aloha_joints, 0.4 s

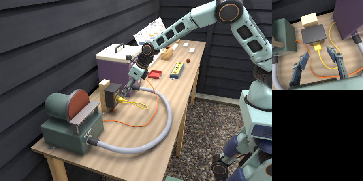R joints -23 38 -28 96 32 24 -18, 682 12 1010, 47 -4 -88, -8 -100 0, 76. Torso joints 411. Base. Camera 355 913 1558, 25 -83 -50, -96 -28 -1
[-0.399, 0.662, -0.486, 1.680, 0.564, 0.414, -0.315, 0.55, 0.411, 0.000, 0.000, 0.000]

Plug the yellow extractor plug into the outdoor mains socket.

[-0.572, 0.429, -0.626, 1.883, 0.435, 0.446, -0.221, 0.62, 0.411, 0.000, 0.000, 0.000]
